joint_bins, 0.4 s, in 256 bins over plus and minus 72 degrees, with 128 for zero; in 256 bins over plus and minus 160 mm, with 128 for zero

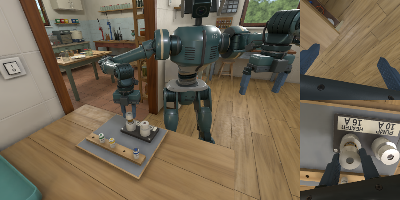R joints 15 74 -14 116 -103 98 -139, 361 -396 108, 0 0 -100, 20 98 0, 35. L joints 101 26 -86 91 -80 98 -115, 472 88 259, 0 0 -100, 0 100 0, 110. Torso joints 406. Base. Camera 900 -312 478, -88 2 -48, 5 100 -4

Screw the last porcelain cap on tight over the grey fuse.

126 128 127 127 126 126 128 0 128 128 128 128 128 128 128 255 128 128 128 128
